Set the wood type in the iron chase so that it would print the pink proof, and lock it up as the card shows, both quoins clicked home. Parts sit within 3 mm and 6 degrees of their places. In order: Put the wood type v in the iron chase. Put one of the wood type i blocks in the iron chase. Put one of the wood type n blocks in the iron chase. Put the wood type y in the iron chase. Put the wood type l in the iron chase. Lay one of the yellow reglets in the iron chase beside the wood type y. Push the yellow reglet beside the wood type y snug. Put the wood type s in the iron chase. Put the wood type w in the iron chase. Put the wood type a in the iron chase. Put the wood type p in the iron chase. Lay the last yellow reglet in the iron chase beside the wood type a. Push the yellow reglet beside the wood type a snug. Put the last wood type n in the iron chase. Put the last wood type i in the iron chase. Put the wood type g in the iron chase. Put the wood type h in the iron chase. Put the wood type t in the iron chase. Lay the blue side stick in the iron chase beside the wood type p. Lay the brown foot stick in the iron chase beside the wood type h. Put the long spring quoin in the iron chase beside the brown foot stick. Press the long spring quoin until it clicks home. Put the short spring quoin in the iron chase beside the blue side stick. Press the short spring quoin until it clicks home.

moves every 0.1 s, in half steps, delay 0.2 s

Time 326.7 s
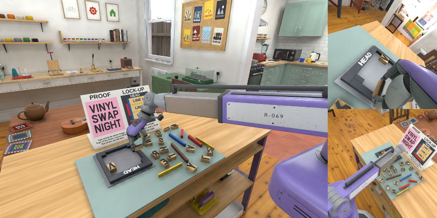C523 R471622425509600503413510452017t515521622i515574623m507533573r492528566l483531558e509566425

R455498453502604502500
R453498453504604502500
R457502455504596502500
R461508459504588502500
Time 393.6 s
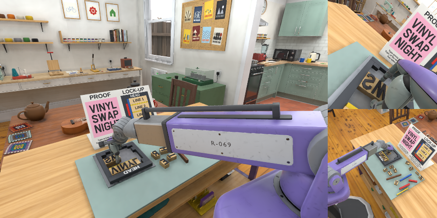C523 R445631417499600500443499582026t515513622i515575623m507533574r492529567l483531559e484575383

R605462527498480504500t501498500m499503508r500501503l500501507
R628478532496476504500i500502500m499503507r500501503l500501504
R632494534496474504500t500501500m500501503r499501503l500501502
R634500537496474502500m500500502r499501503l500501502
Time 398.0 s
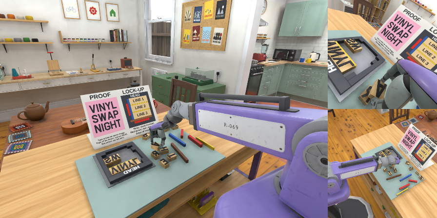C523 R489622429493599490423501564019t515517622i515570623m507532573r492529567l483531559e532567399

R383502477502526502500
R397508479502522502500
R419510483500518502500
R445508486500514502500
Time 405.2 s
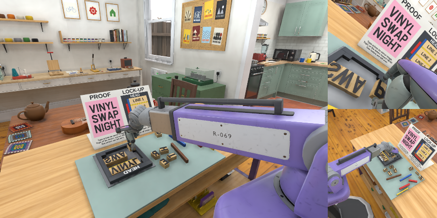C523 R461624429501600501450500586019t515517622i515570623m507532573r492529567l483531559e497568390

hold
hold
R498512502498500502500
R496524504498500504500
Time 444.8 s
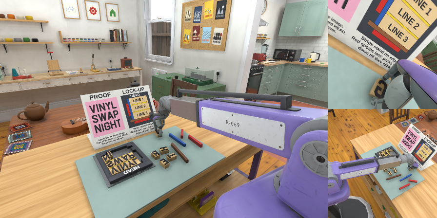C523 R494633476507599486458516589020t515518622i515572623m506534583r492530575l483531566e518574438

R459448459500424500500m500499496r500499496l501500496
R447470449500404500500m500499496r500499496
R444490442498396502500t501509498m500499496r500499496l500500498
R444498442498394502500
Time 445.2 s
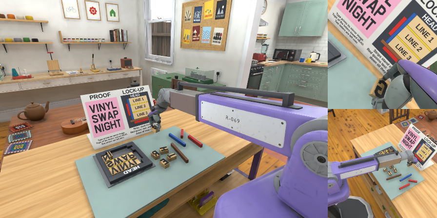C523 R489622471512599490429516568019t515518622i515572623m507533578r492529571l483531561e517565438

R444498442498392502500m500500497r500500497
R442498440498392502500
R442498440498392502500
R446498442498392502500
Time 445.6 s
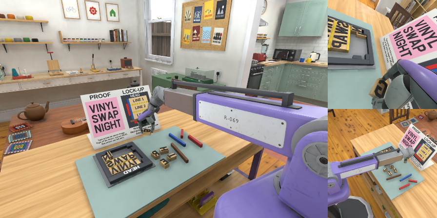C523 R477622459516599501401516502018t515518622i515572623m507532574r492529568l483531559e510564440

R446498442498392500500t500508499i501491499m500501499r500500497
R446498442498394500500
R446498440498392500500
R446498442496394500500
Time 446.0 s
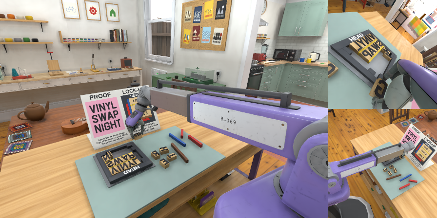C523 R465622448512599512427516434019t515518622i515572623m507533573r492529567l483531559e494564443

R445498444498394498500
R445500444498394498500
R449504447498398498500
R455510451498408500500
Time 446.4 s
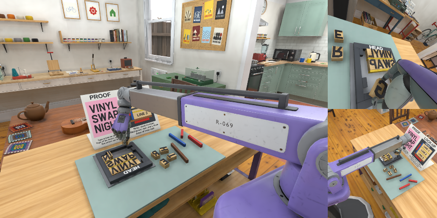C523 R453622437501599516492516402019t515518622i515572623m507533573r492529566l483531559e471565439

R464512460500428500500
R474512470500448500500
R485508483500468498500
hold
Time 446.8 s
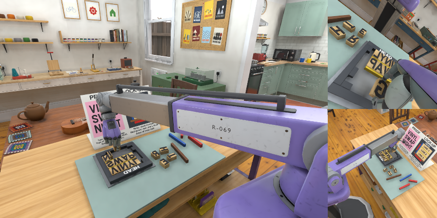C523 R444624428492599514548516414019t515518622i515572623m507533573r492529566l483531559e452566428

hold
hold
R504504498509500509500
R504510496519498515500
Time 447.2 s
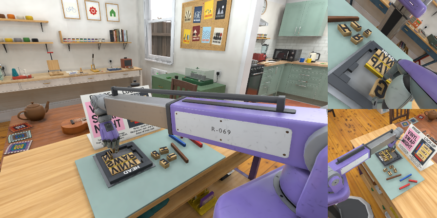C523 R443625426492599513556515419019t515518622i515572623m507533573r492529566l483531559e448568425

R506518494523498517500
R504520494519500513500
R502518496511500509500
R500512496
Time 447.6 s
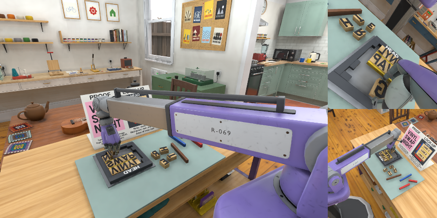C523 R443628426483596524555530422019t515518622i515572623m507533573r492529566l483531559e452568419

R500506496
R498500496
hold
hold
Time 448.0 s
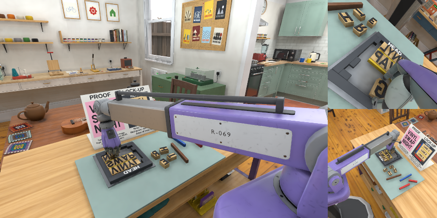C523 R442631426480594527554534423019t515518622i515572623m507533573r492529566l483531559e454570416

R502498498
hold
hold
Rt500504500i500496500r500500499
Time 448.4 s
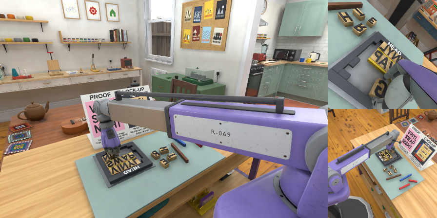C523 R442631426480594527554534423019t515518622i515572623m507533573r492529566l483531559e454570416

R500500498t499500500i500501500r500500499l500500499
Rt500499500r499500500l500500499
Rr499500500l500500501
Rt500499500i500501500r500500501l500500501
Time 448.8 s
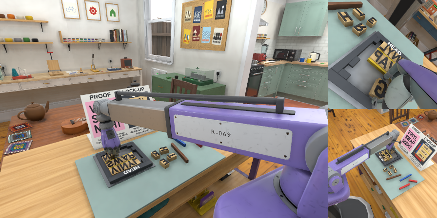C523 R442631425480594527554534423020t515518622i515573623m507533573r492529566l483531558e453570416

Rt500499500r501500500
Rt500495500i500505500m500500501
R504488500t500496500i500506500m500500506r500500503l500501504
R504468500500502500500t500498500m500501505l500501508
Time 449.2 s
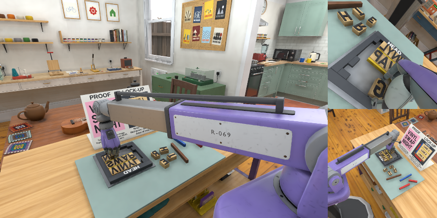C523 R442631425480594527554534423022t515516622i515574623m507533573r492529567l482531559e453570416

R522454505496518498500t500501500m500500507r499502506l500500505
R557452514490552495500t500502500m500500506r499502506l500500503
R593466522486580495500t500502500m500501506r499502505l500500505
R611482525482596497500
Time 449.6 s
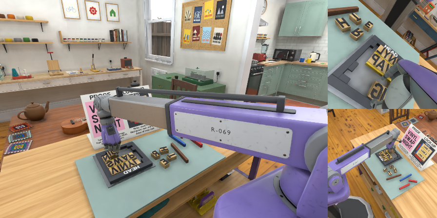C523 R445625426484595527548532418028t515514622i515580623m507533580r492530572l482531565e455566417

R617494525480602499500r500501503l500501502
R618498528480604501500m499501502l500501502
R620498528480604505500m499501502l500501502
R620498528481604509500m500501502
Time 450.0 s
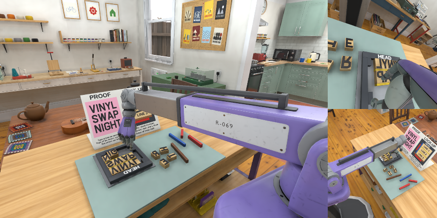C523 R467622431502598520485520403027t515515622i515580623m507534584r491531577l482532568e479563428

R615500525485596511500m500501501
R605506523489586511500m500501501
R587510518491572509500
R563510512495552508500
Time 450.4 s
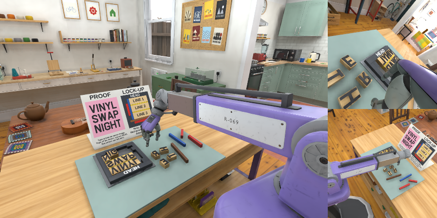C523 R490622436504600504424506435027t515515622i515580623m506536586r491532578l482532570e514566433

R540506509498532506500
R518502503500514502500
hold
hold
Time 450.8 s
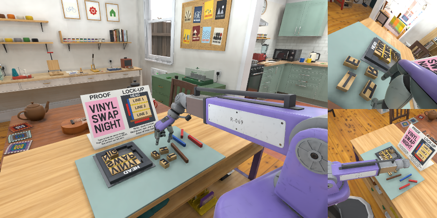C523 R502624438500600499407499463027t515515622i515580623m506536587r491532578l482532570e535569430

hold
hold
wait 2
R507514488
R509528479
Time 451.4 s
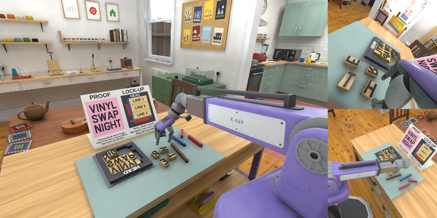C523 R502624438500600500407500464027t515515622i515580623m506536587r491532578l482532570e535569429

R509534481
R505530492
R502522500
R500514500
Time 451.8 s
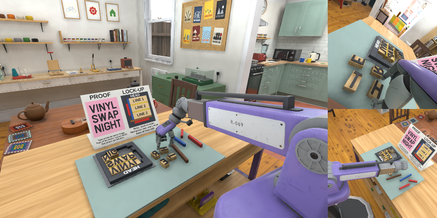C523 R503630435500600500407500464027t515515622i515580623m506536587r491532578l482532570e536573427

hold
hold
R502498498
hold
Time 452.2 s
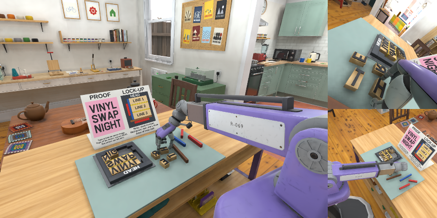C523 R503633436500600500407500464027t515515622i515580623m506536587r491532578l482532570e536576427

hold
R502500500t500502500i500502500
Rt500505500i500498500
R502500500t500509500i500495500
Rt500509500i500493500
Ri500493500
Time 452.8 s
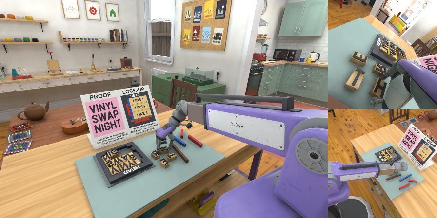C523 R503633436500600500407500464024t515518622i516579623m506536587r491532578l482532570e536576427

Rt500497500i500502500
Rt500502499i500497500m500499497r500499497l501500499
R502488498t500503498i500496499m500498496r500499496l502499496
R502468498m500498496r500499496
R480452497500516500500t501512498i501488499m500498496r500499496l502499496
